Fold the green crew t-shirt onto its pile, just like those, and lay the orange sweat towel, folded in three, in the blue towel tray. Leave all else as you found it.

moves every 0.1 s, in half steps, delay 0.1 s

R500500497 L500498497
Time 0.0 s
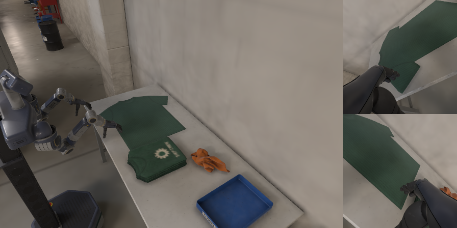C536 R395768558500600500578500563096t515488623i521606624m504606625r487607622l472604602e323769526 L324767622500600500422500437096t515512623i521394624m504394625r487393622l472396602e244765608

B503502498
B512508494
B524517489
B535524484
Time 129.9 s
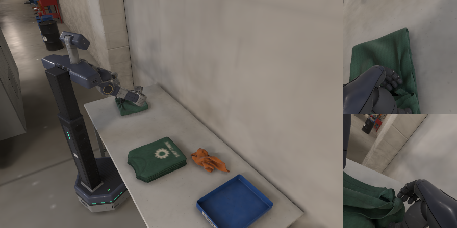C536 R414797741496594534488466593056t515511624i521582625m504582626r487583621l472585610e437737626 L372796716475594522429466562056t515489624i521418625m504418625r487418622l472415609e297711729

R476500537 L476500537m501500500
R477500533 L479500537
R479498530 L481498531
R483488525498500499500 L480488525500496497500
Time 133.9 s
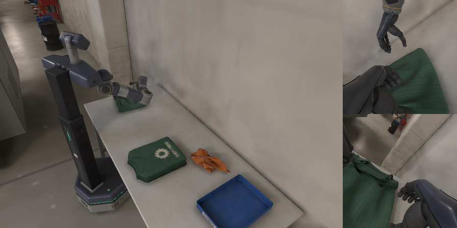C536 R425775715495599514465486593062t515509625i521585625m504585625r487586621l473588610e453724608 L382775691504600503429505430061t515491624i521415625m504415625r487415622l472412609e297739715

R511506470500494500500 L510506475504468498500e559534473
R509510469499492502500 L508510473504468498500
R509512469500492500500 L508514473507468498500
R509516469500494500500 L508518473507468498500
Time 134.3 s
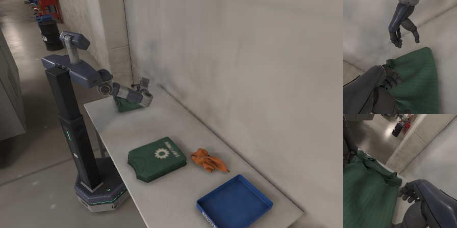C536 R428777708494599514460485591062t515508625i521585625m504585625r487586621l473588610e453726602 L384777686504600508448509415061t515492624i521415625m504415625r487415622l472412609e309747708

R508520471500492500500 L507520475504468498500
R509522472502492501500 L506522477504468498500
R509524472502494501500 L508522476505470497500
R507522475500494500500 L508520476505472497500e508552412
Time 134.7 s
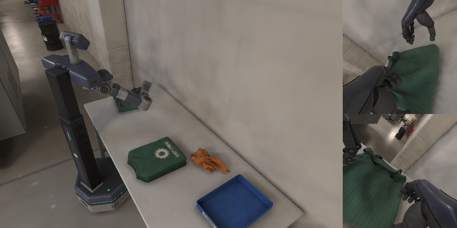C536 R430782702493599514456484588062t515508625i521585625m504585625r487586621l473588610e451731596 L386782681504599512470513405061t515492624i521415625m504415625r487415622l472412609e318753698

R506520477500494500500 L505520481504474498500e487562391
R503514480500496500500 L500520484503478500500e489542413
R501512486500496500500 L499514489503484500500e494522442
R501508493 L498508496e495512468
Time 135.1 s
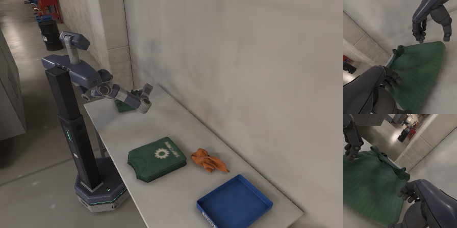C536 R431786698492599514452484586062t515508625i521585625m504585625r487586621l473588610e450733593 L387786678501599515487515402061t515492624i521415625m504415625r487415622l472412609e317762679

L498504499501498498500
L497500500
hold
hold
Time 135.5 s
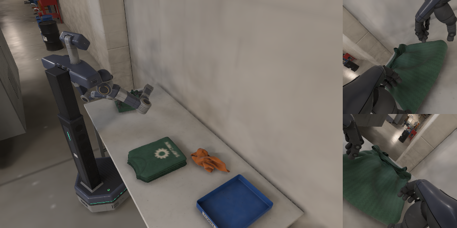C536 R432786698492599514452484586062t515508625i521585625m504585625r487586621l473588610e449733592 L387786678502599516488516402061t515492624i521415625m504415625r487415622l472412609e316763677

hold
hold
R497498500
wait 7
R498504496 L500504497
R499508494 L499508494
R501512493498500499500 L498512493
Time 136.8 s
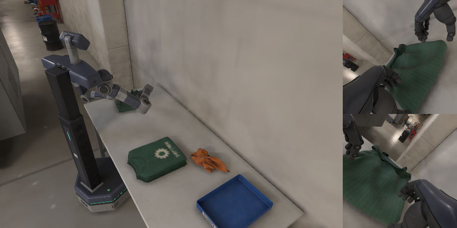C536 R432787697492599514452484586062t515508625i521585625m504585625r487586621l473588610e449734592 L387787678502599516488516402061t515492624i521415625m504415625r487415622l472412609e316763677

R502514491 L499516492498500499500
R502518491 L499518492497500500500
R501520493e498502499 L499520492
R502520494498500499500e499502502 L501520493
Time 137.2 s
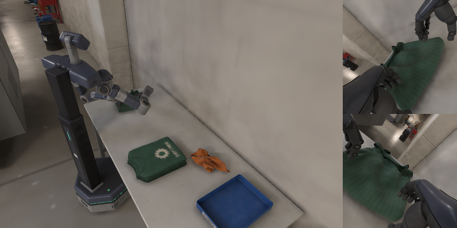C536 R432791696492599513452485586062t515508625i521585625m504585625r487586621l473588610e448735591 L387791676502599514488514402061t515492624i521415625m504415625r487415622l472412609e316764676

R504520495e496506502 L499520494
R498520496498500499500 L497522498498500499500
R497520498 L497522500
R497522500498500499500 L497520500497500500500
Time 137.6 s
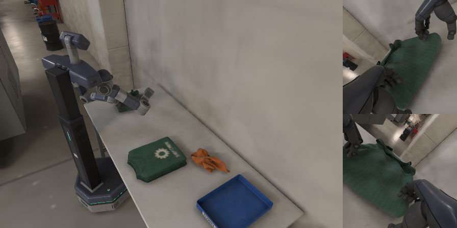C536 R433795695493599512452486587062t515508625i521585625m504585625r487586621l473588610e447736591 L388796675502599514488514402061t515492624i521415625m504415625r487415622l472412609e314764675

R497522500 L498520499
R497518500498500499500 L498520499
R498516499 L497518500
R497514500 L497514500
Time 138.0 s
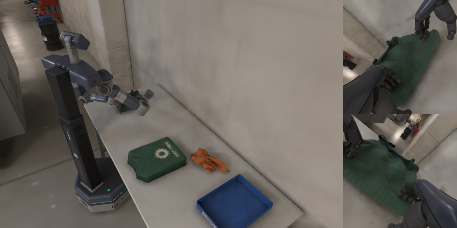C536 R433800695494599511452487587062t515508625i521585625m504585625r487586621l473588610e446738593 L388800675502599513488513402061t515492624i521415625m504415625r487415622l472412609e313765673

R497510500 L498510499498500499500
L498506499
R498502499
Lm501500500
